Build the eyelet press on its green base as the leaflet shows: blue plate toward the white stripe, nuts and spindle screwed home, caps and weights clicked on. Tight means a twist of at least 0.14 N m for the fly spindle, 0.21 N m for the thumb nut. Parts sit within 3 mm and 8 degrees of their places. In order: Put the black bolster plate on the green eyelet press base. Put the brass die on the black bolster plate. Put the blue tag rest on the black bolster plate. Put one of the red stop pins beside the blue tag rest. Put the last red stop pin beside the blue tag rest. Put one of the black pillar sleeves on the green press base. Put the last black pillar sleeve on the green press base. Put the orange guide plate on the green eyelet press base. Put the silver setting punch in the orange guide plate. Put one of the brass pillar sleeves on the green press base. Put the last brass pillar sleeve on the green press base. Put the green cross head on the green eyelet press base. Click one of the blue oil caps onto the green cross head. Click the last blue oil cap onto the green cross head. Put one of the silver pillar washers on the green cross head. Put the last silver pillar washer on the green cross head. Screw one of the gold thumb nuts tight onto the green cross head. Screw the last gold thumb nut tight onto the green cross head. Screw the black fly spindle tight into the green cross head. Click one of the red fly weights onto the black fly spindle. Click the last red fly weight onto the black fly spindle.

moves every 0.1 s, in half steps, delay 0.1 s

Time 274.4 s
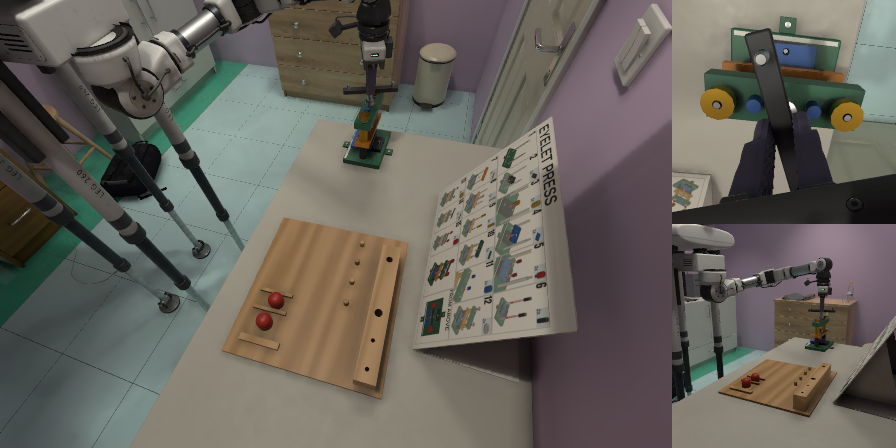C553 R517609436499600500508500600016e440568478

hold
hold
R500498497500502500500
R499486499500506500500
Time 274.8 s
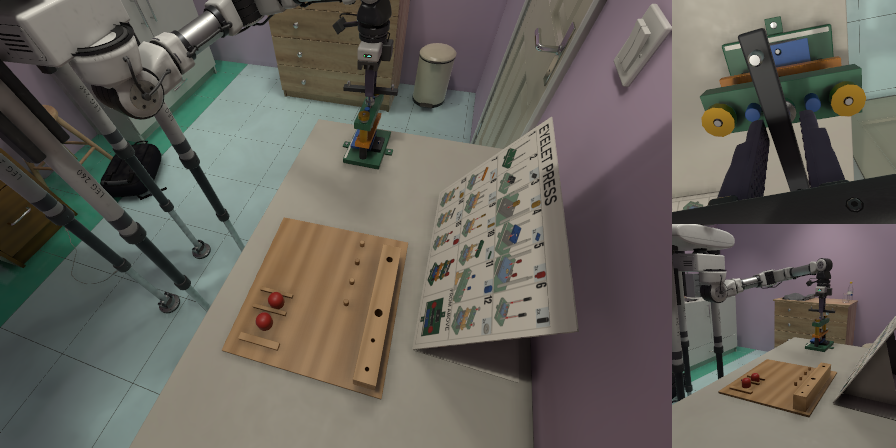C553 R518610436500600500528500596026e440569478

R499474499500508500500
R491474489499506501500
R482484475499506501474
R472496463e490476502
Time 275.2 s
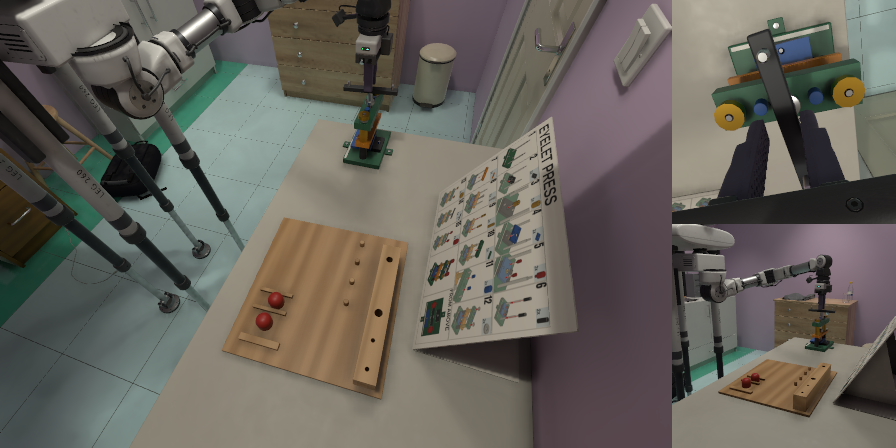C553 R516605434499600500532500595026e440567478

R465506462e483472506
R465516484e479490513
R472524512e475510521
R481518532e471510522
